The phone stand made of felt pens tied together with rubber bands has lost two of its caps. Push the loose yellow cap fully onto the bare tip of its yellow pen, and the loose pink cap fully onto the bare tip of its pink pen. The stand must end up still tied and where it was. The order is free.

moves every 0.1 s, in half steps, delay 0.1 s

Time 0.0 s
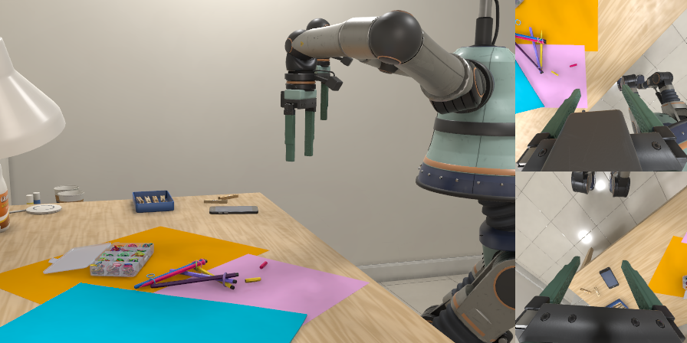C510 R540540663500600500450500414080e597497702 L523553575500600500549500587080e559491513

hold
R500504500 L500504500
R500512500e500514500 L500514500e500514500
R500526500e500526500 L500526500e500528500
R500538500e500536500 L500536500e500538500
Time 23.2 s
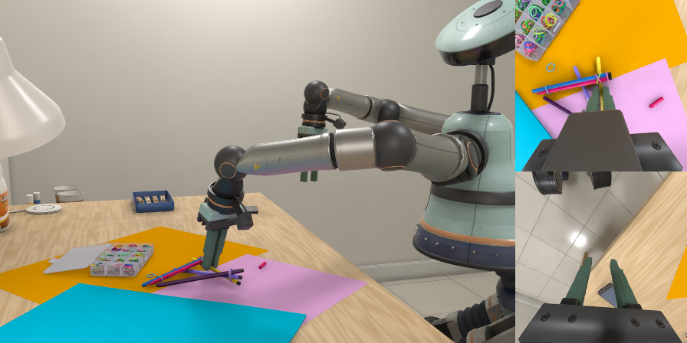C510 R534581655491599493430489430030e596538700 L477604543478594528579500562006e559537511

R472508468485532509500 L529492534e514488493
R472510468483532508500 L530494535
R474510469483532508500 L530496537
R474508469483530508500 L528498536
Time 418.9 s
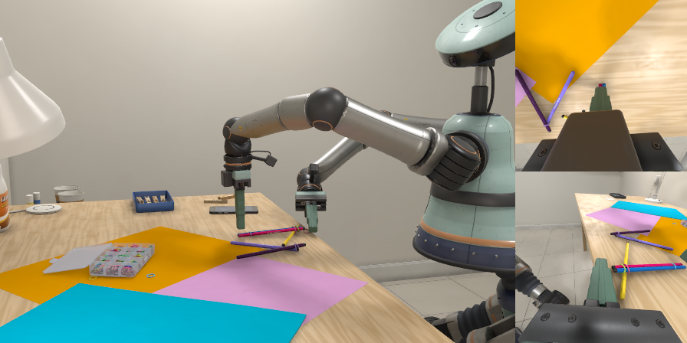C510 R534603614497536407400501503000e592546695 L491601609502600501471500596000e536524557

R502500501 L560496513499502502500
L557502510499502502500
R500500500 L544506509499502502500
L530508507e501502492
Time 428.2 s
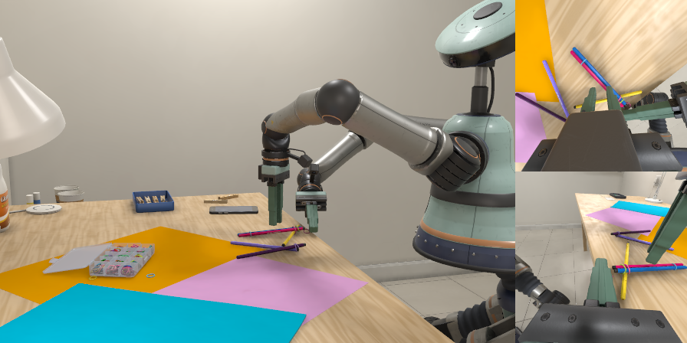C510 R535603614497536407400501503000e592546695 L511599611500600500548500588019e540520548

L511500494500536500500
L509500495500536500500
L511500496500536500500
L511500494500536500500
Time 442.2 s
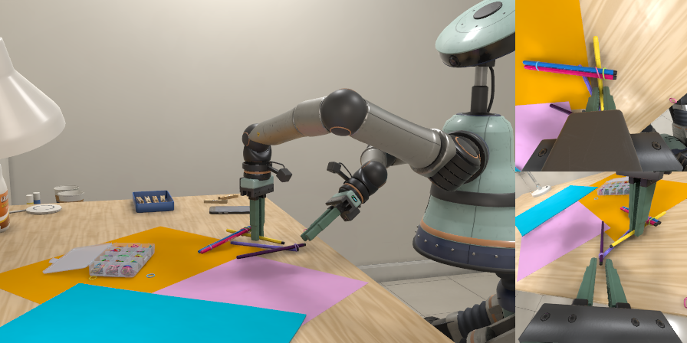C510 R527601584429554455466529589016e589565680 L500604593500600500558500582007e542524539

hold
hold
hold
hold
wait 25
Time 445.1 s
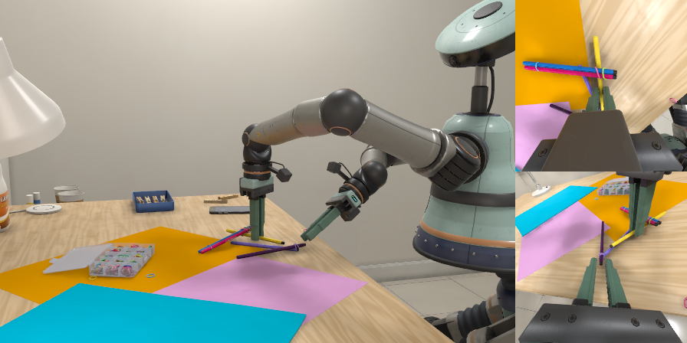C510 R527601584429554455465529589016e589565679 L500604593500600500558500582007e542525539

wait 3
R495504498 L497500497500494500500
R489508495 L496500494500490500500
R488510493 L496500494502490501500
R491510492 L496500494502490501500
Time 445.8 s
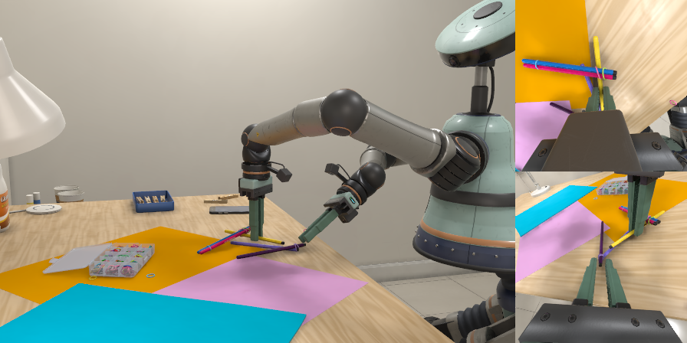C510 R526602583429554455466529589016e589565679 L499604592500600500554500584007e542525539

R490510493 L494500493501490503500
R490508493 L494500493499490502500
R493504497 L496500494500492500500
R498502499 L496500494502492501500
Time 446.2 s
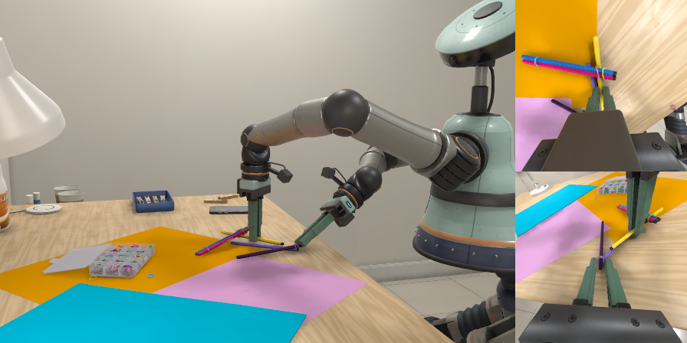C510 R524604582429554455465528589016e589566676 L498605591499600500548500588007e542525537

L497502497501494503500
L498502499501498503500
R500500500 L500502500501500503500
L500502500501500503500
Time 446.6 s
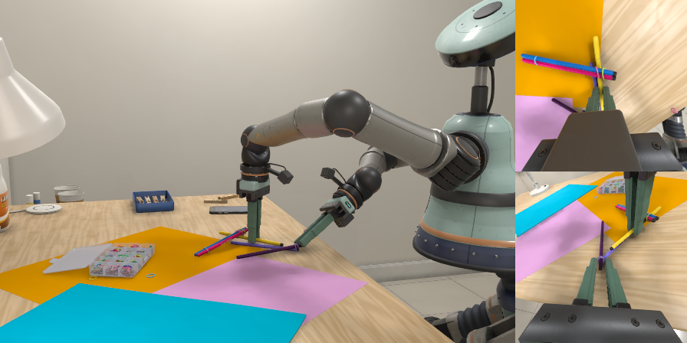C510 R524604582429554455465529589016e589567676 L498605590497600502545500589007e543525536

hold
hold
R500500500500500500484
hold
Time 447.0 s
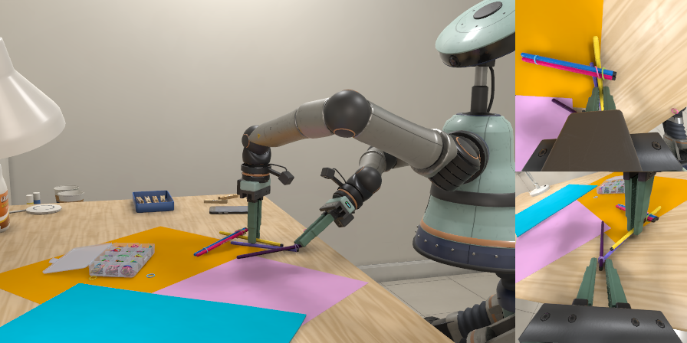C510 R524604582429554455465529589015e589567676 L498605590497600502545500589007e543525536

hold
hold
hold
hold
hold
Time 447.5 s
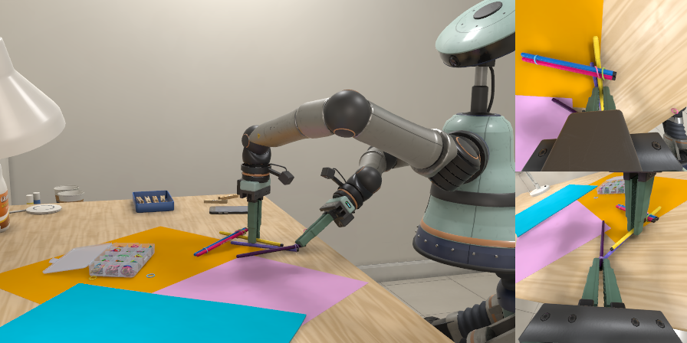C510 R524604582429554455465529589006e589567676 L498605590497600502545500589007e543525536

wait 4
L501500498500498500500
L499498497499496497500
L498496495497492492500
L498496495497488492500
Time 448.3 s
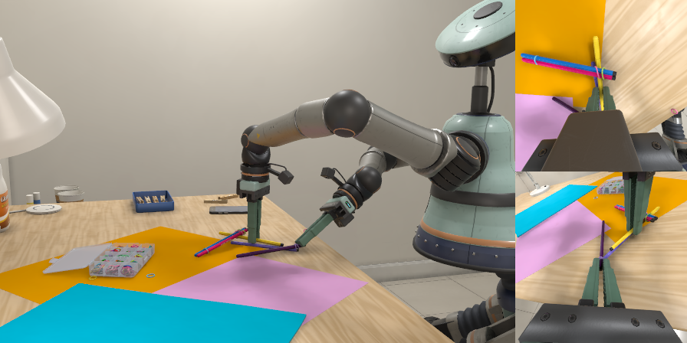C510 R524604582429554455465529589006e589567676 L498605590498600501543500590007e543525536

L496498494496486494500
L498502495496488494500
L497504497
L499504497501498498500
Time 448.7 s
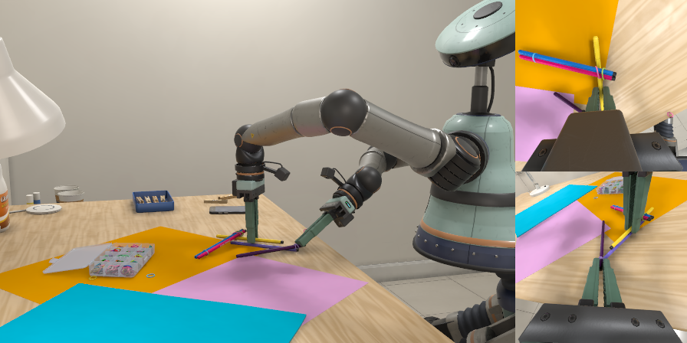C510 R523604582429554455465529589006e589567676 L497605589503600499534500594007e542525539

L500504500
hold
hold
R496500500499500502500
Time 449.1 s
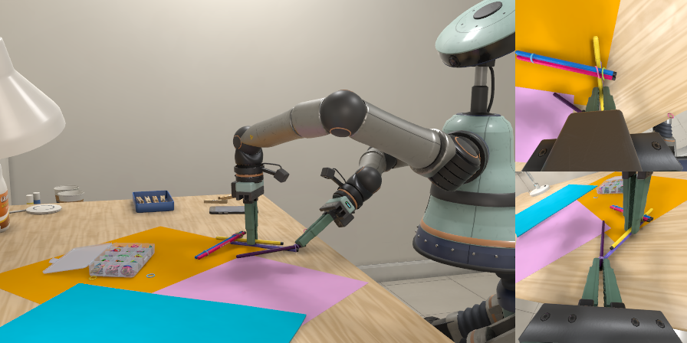C510 R524604582429554455465529589006e589567676 L497605589504600499534500594007e542525539

R493500501498502504500
R492498503498504504500
R489498504498506504500
R489498504498508504500
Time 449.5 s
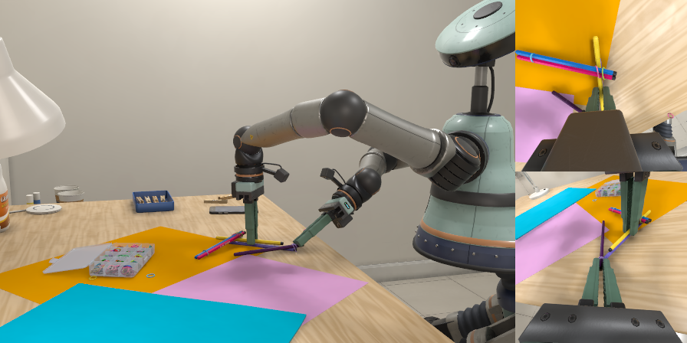C510 R522604582427552456467529590006e589567676 L497605589504600499534500594007e542525539

R490498502499508502500
R490498502499508502500
hold
hold
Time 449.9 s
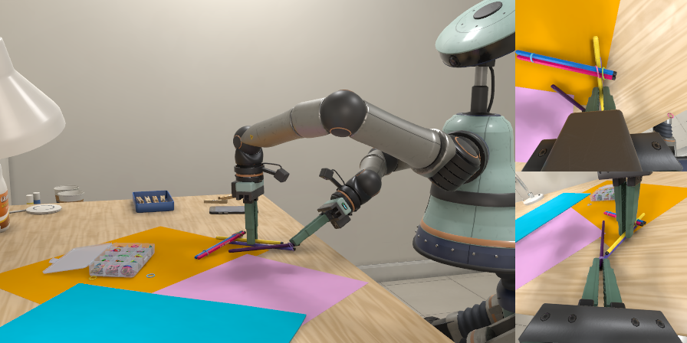C510 R520603583423550460471529591006e589569674 L497605589504600499534500594007e542525539

hold
hold
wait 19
L500500500501500503500
R500498500500502500500 L500500500502500505500
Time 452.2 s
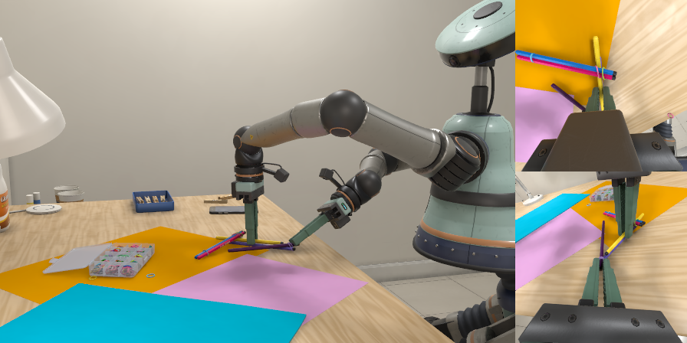C510 R520603583423550460471529591006e589569674 L497605589503600499534500594007e542525539

R498496499
R498496499500502500500 L500500500501500503500
R499496502500502500500 L500500500
R500494500500504500500
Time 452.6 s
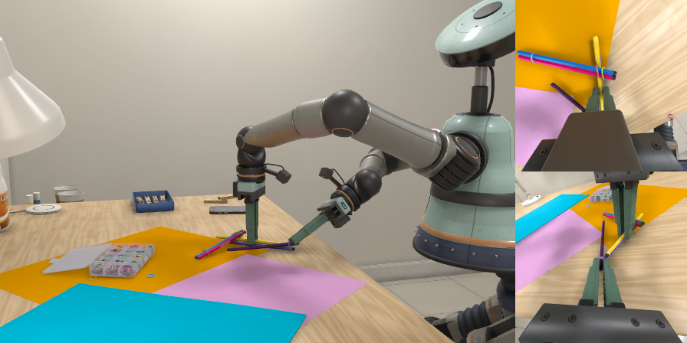C510 R520603583423550461473529592006e589569674 L497605589501600500534500594007e542525537

R498494499
R498496499500502500500
R499496502500502500500
hold
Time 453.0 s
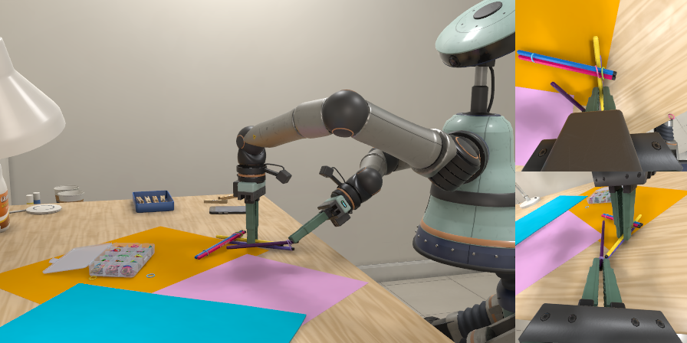C510 R519602583422550463475529592006e589568673 L497605589501600500534500594007e542525537

hold
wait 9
L500500500500504500500
L501500498498506499500
R500498500 L501502498497504497500
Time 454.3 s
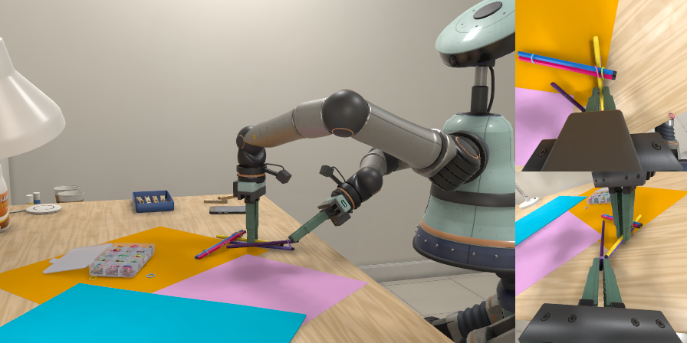C510 R519601583422550463475529592006e589568673 L497605589501600500536500593007e542525537

L500504500498502495500
R497498501
R495496502500502500500
R492496503
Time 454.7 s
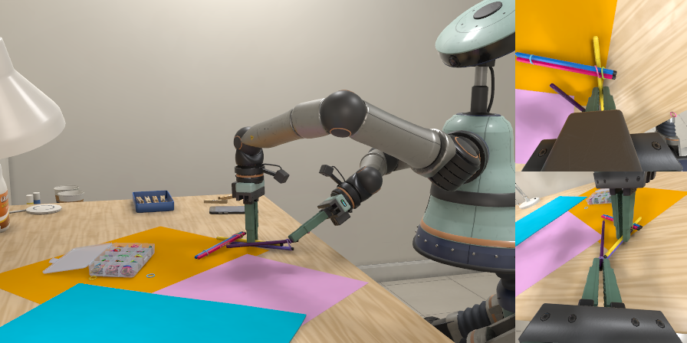C510 R519601583422550463475529592006e589568673 L497606588503600499537500593007e542525539

R491498500
R490500502500502500500
R492500503
R492500503
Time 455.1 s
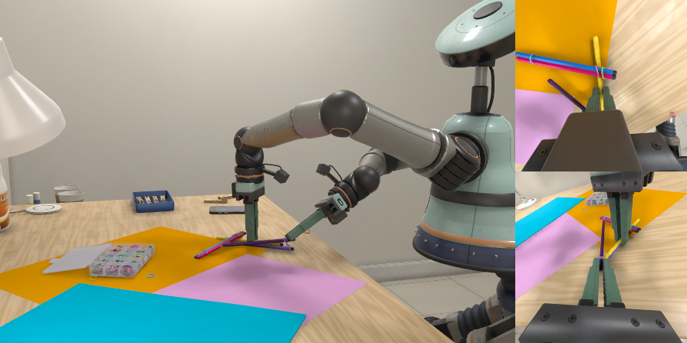C510 R517601584421550464477529593006e589568672 L497606588503600499537500593007e542525539

R492500503
hold
hold
R500500500
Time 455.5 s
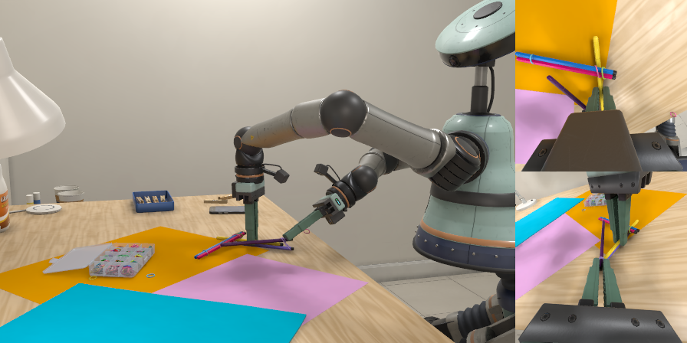C510 R516601584421551464477529593006e589568672 L497606588503600499537500593007e542525539

hold
hold
hold
hold
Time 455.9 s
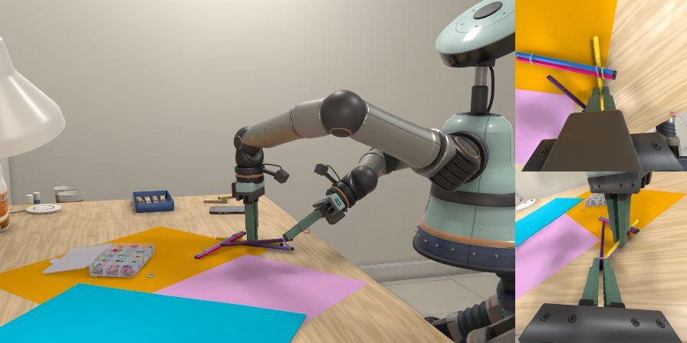C510 R516601584421550465477529593006e589568672 L497606588503600499537500593007e542525539

hold
hold
hold
hold
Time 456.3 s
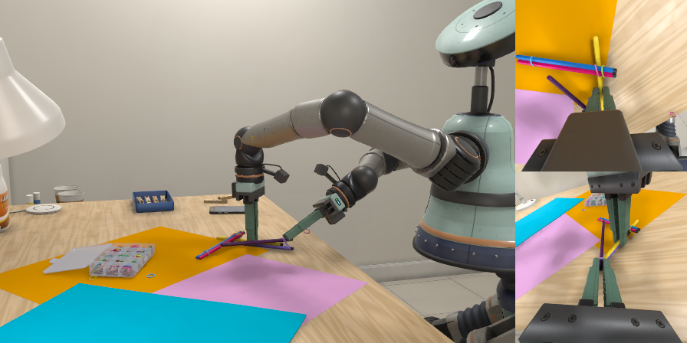C510 R516601584421550465477529593006e589568672 L497606588503600499537500593007e542525539

hold
hold
hold
hold
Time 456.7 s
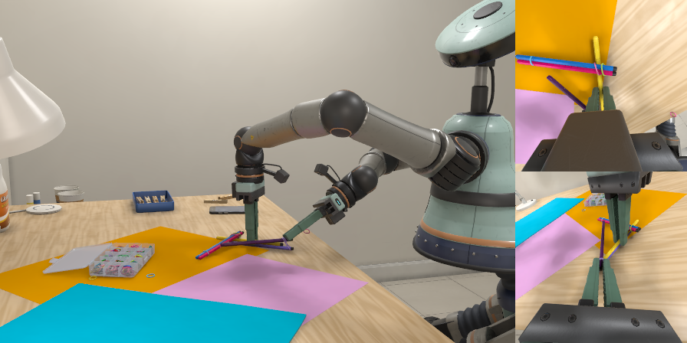C510 R516601584421550464477529593006e589568672 L497606588503600499537500593007e542525539

hold
hold
hold
hold
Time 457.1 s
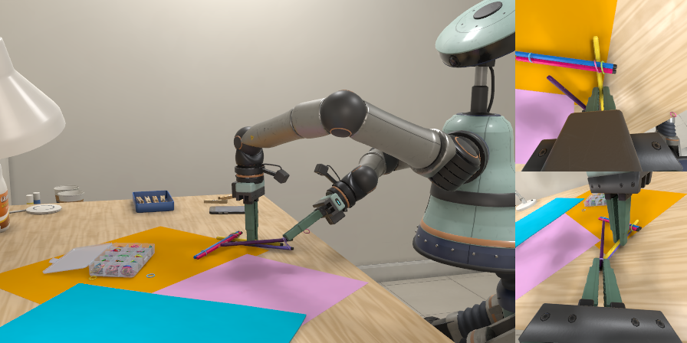C510 R516601584421550464477529593006e589568672 L497606588503600499537500593007e542525539

hold
hold
hold
hold
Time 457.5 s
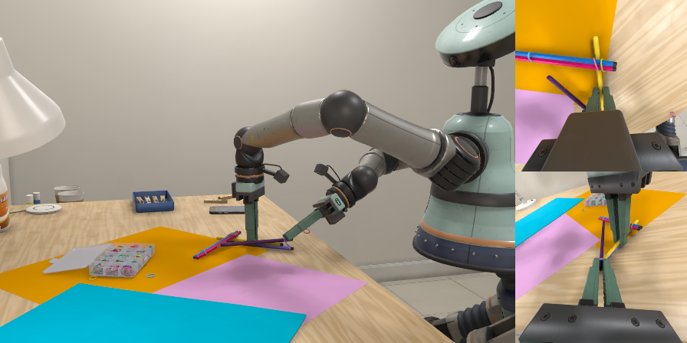C510 R516601584421550465477529593006e589568672 L497606588503600499537500593007e542525539

hold
hold
hold
hold
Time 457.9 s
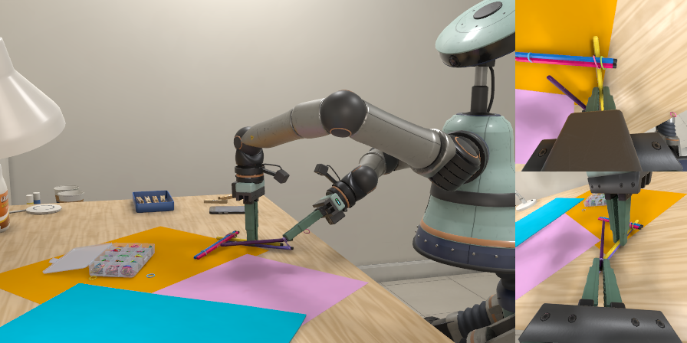C510 R516601584421550465477529593006e589568672 L497606588503600499537500593007e542525539

hold
hold
hold
hold
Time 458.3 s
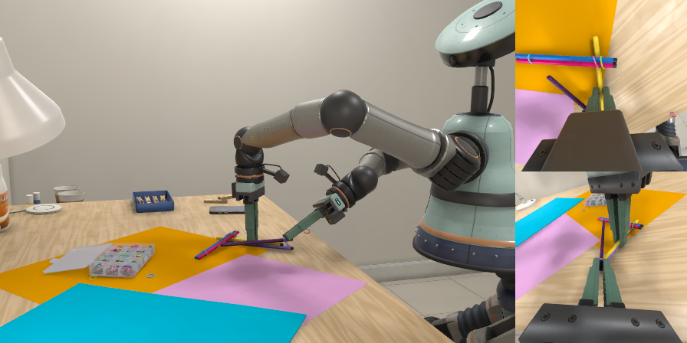C510 R516601584421550465477529593006e589568672 L497606588503600499537500593007e542525539

hold
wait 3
R497500503
R492500503
R490500502
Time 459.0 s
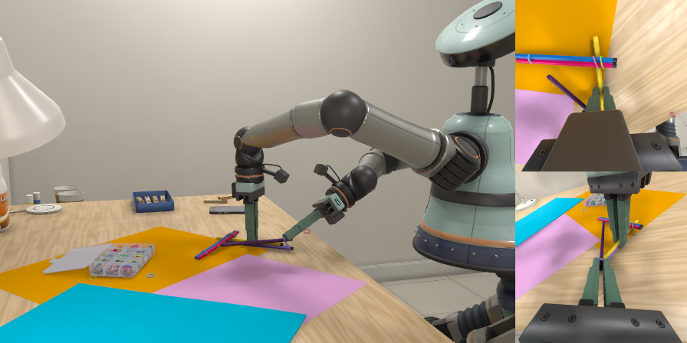C510 R516601584421550465477529593006e589568672 L497606588503600499537500593007e542525539

R492500503
R492500503
R491500505
R492500503
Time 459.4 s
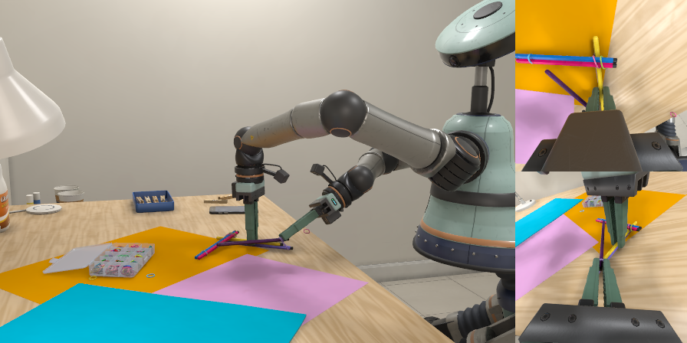C510 R514601585421550465477529593006e589568672 L497606588503600499537500593007e542525539

R492500503
hold
R500500500
hold
hold
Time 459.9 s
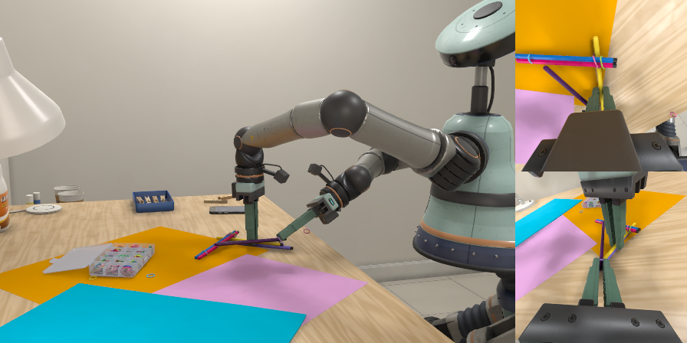C510 R513601585421550464477529593006e589567672 L497606588503600499537500593007e542525539

hold
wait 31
R496500500
R492500503500496500500
R489500504500492500500
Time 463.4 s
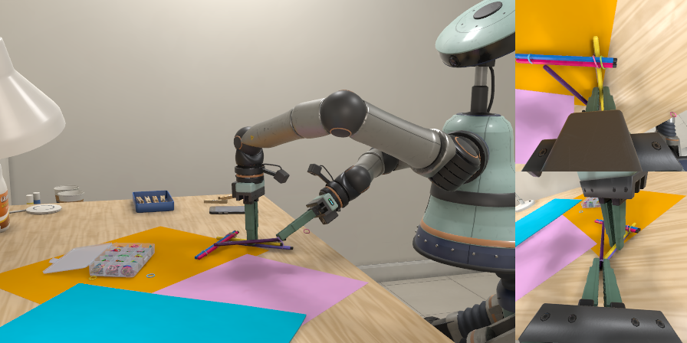C510 R512601585421550464476529593006e589568672 L497606588503600499537500593007e542525539

R489500506500490500500
R489500504500490500500
R489500504499490502500e498486510
R489500506499490502500e498486510 L500500500501500503500
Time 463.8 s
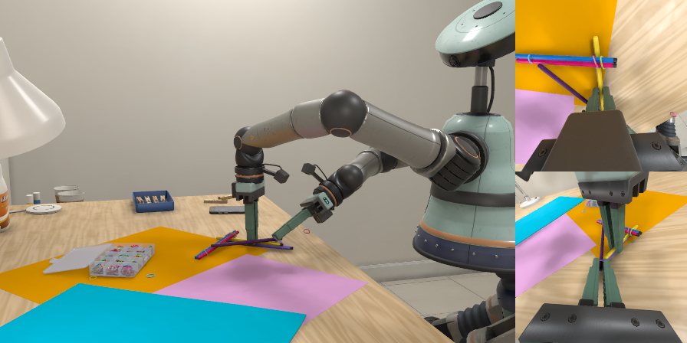C510 R510601586424550459470529591006e589567674 L497606588503600499537500593007e542525539

R489500506500490500500e500490511 L500498500
R489500504500490500500e499494506 L500496500503500503500
R492500503500490500500e498496504 L501498498502500505500
R492500503500492500500
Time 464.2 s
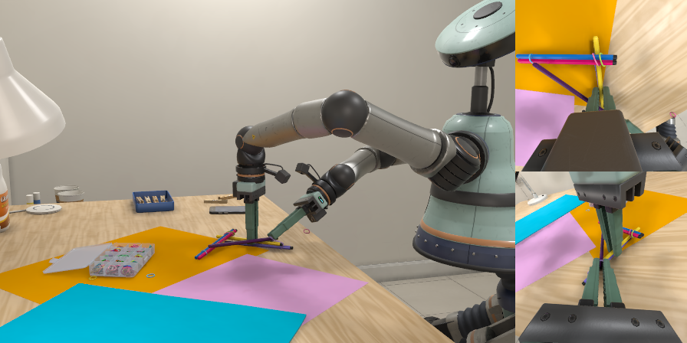C510 R508601588427550453463529588006e588564676 L497605588501600500537499593007e542525537

R492500503 L500500500
R495500502500498500500
hold
hold
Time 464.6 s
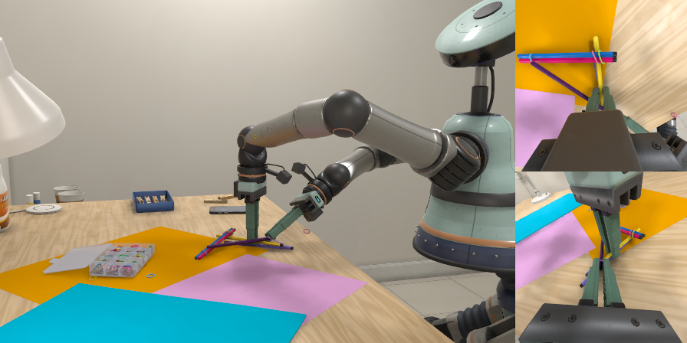C510 R506601588429550450460529587006e588563677 L497605588500600500537500593007e543525537

hold
hold
hold
hold
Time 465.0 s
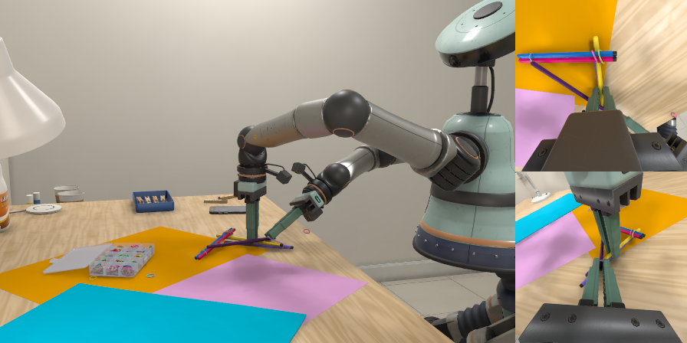C510 R506601588429550450460529587006e588563677 L497605588500600500537500593007e543525537

hold
hold
hold
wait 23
R503500499500502500500
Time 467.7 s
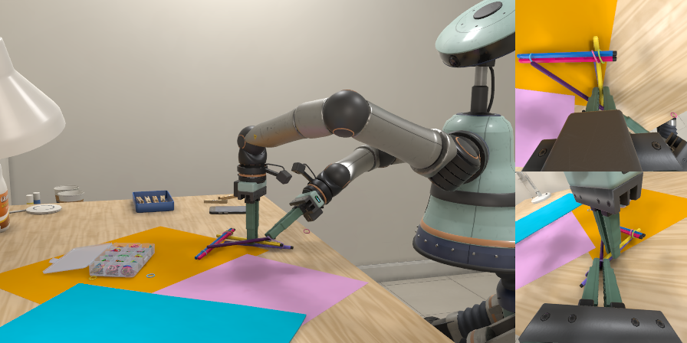C510 R506601588429550450460529587006e588563677 L497605588500600500537500593007e543525537

R508500497
R511498494500502500500 L501500503500502500500
R511498494500504500500 L501498503
R514500493 L501498503500502500500
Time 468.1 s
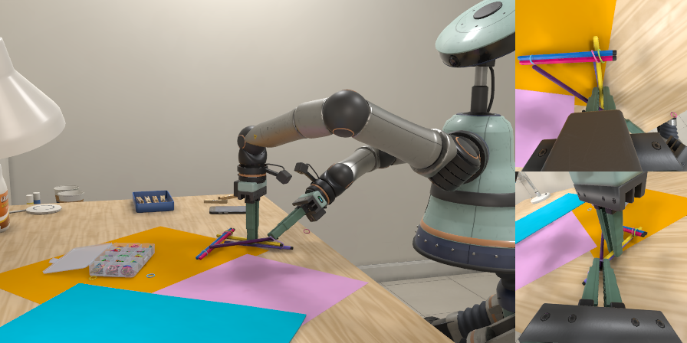C510 R508601587429550452461529587006e588564677 L497605589500600500538500593007e543525537

R515502491500504500500 L501498503502504501500
R512500492500504500500 L501498503501504503500
R511500494500504500500 L501498503501504503500
R508500497 L502498505501506503500
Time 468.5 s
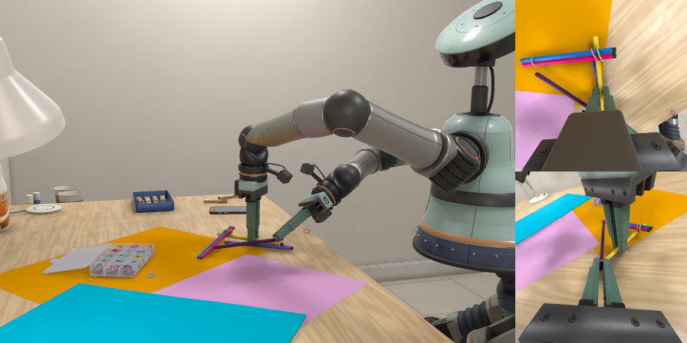C510 R511601586427550454464529589006e589565676 L497605589499600501540500592007e543525537

R505500498 L502498505501508503500
L504498506501508503500
L504500506502508501500
L503500508500510500500
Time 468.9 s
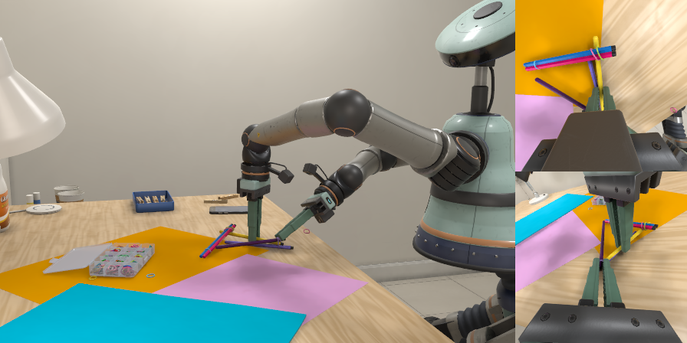C510 R512601585427550454464529589006e589566676 L498604591497600502545500589007e543525536

L505500509500510500500
L505500509500510500500
L506500507500510500500
R500500500 L506500507500510500500
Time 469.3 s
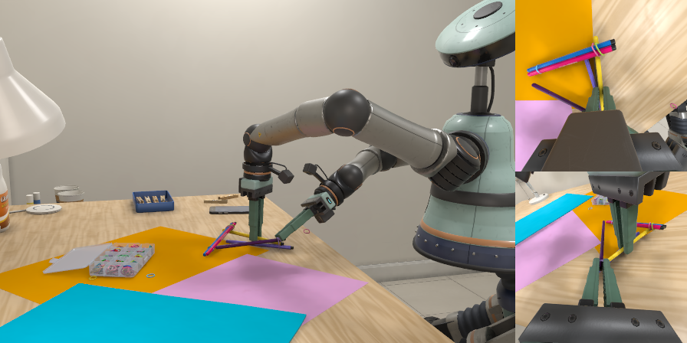C510 R512601585427550454464529589006e589566676 L499604592497600502552500585007e543524537

L505500509500510500500
L504500506500508500500
L503500503500504500500
L501498503
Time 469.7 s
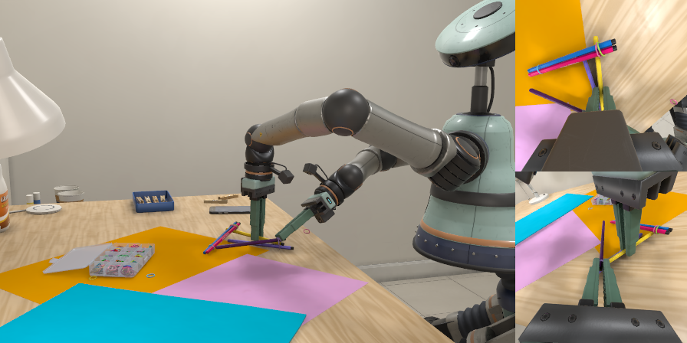C510 R512601585427550454464529589006e589566676 L500605593497600502558500582007e543524537

hold
hold
hold
hold
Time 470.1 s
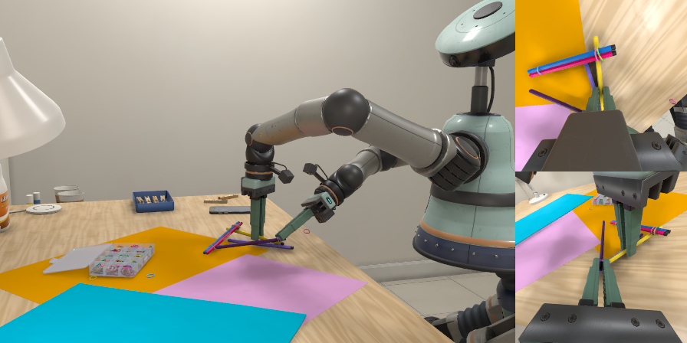C510 R512601585427550454464529589006e589566676 L500604594497600502558500581007e543524537

hold
hold
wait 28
R498498499
R497496501
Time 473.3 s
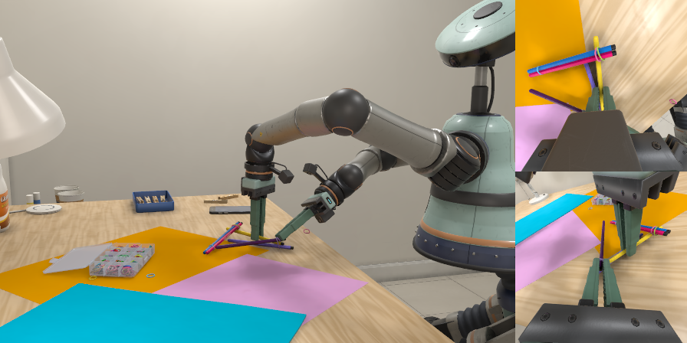C510 R512601585427550454464529589006e589566676 L500604594497600502558500581007e543524537

R495496502
R489498504
R487498505
R487498505
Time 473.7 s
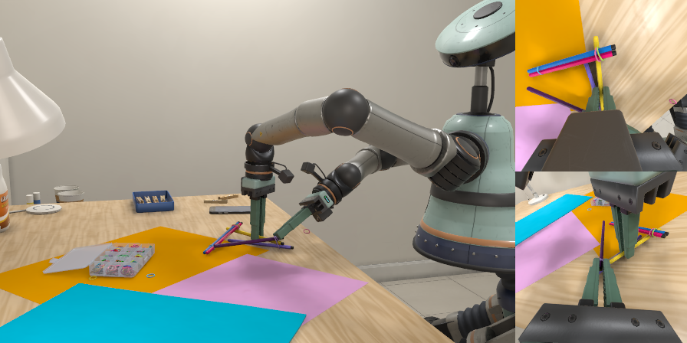C510 R511600586427551454464529589006e588565676 L500604594497600502558500581007e543524537

R489500506
R488500508
R487500510
R490500509
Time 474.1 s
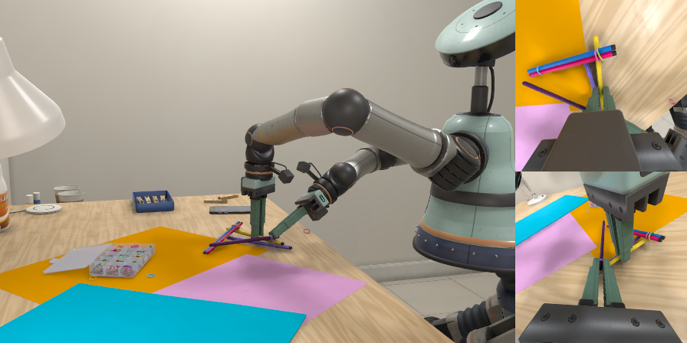C510 R508600587427550454464529589006e588565676 L500604594497600502558500582007e543524537

R493500506
hold
hold
hold
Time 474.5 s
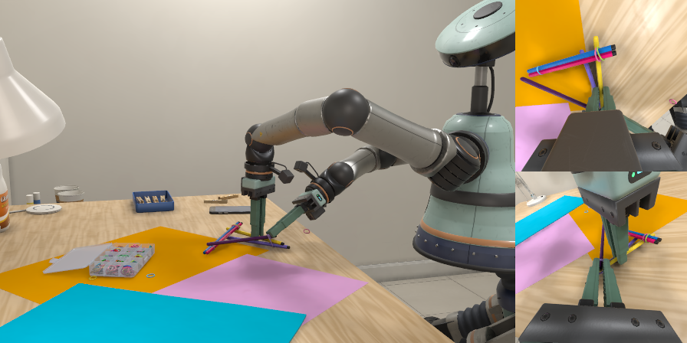C510 R507600588427550454464529589006e588565677 L500604594497600502558500582007e543524537

hold
hold
hold
hold
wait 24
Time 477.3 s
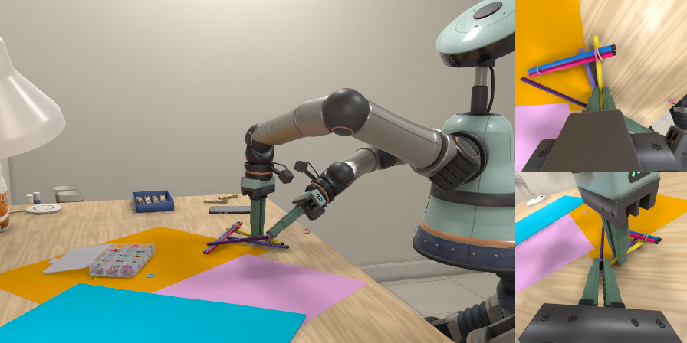C510 R507600588427550454464529589006e588565677 L500604594497600502558500582007e543524537

hold
hold
hold
hold
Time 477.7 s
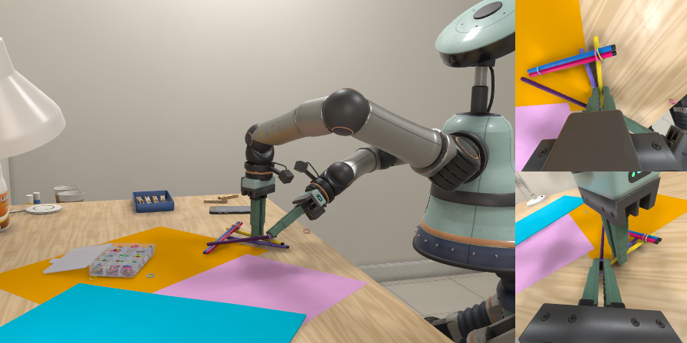C510 R507600588427550454464529589006e588565677 L500604594497600502558500582007e543524537

hold
R497500501502496501500
R494502504502490501500e498484505
R497502503500486500500
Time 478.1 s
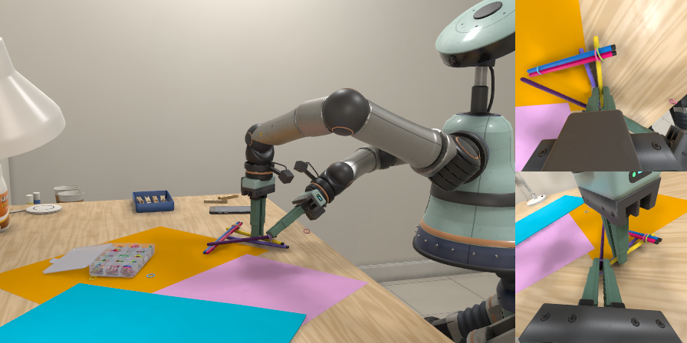C510 R507600588427550453463529588006e588564677 L500604594497600502558500582007e543524537

R501500503501486498500
R506502501502484495500
R509502500506484492500
R508500497507488490500
